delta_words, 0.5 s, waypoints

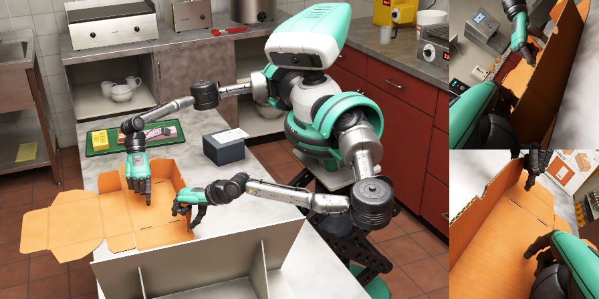R -293 825 1282, 0 100 -1, 20 -1 -98, 44, tips 14 6 124, 14 88 125, 6 43 67, -10 40 60, -21 40 55. L -164 804 1118, -41 91 1, 79 37 -49, 29, tips 15 -16 124, 15 -78 125, 6 -43 71, -10 -40 66, -22 -39 60. Base. Camera 842, -3 47 88, 100 6 0

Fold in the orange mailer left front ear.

R left 1 down 18 away 3 tipright 1 open 2t501499500i501501501m500500502r500501502l500500502 L left 39 up 14 away 19 tipnear 3 cw 20 open 1t499500499i500500500m500500504r500500500l500500500 B500500500
